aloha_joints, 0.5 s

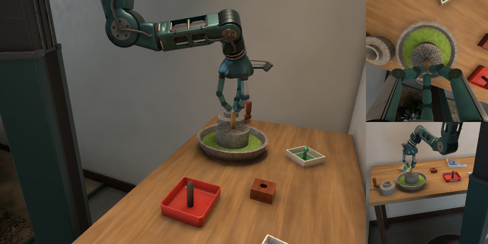R joints 17 5 94 36 -80 115, 441 -43 148, 0 0 -100, -68 -73 0, 11, tips 0 -13 152, 12 7 152, -12 7 152. Torso joints 799. Base. Camera 161 -771 399, 15 92 -37, 99 -17 -1
[0.294, 0.080, 1.633, 0.626, -1.396, 2.012, 0.07, 0.000, -0.013, 0.152, 0.012, 0.007, 0.152, -0.012, 0.007, 0.152, 0.799, 0.000, 0.000, 0.000]

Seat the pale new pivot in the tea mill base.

[0.293, 0.081, 1.636, 0.625, -1.401, 2.016, 0.00, 0.000, -0.005, 0.153, 0.005, 0.003, 0.152, -0.004, 0.002, 0.153, 0.799, 0.000, 0.000, 0.000]
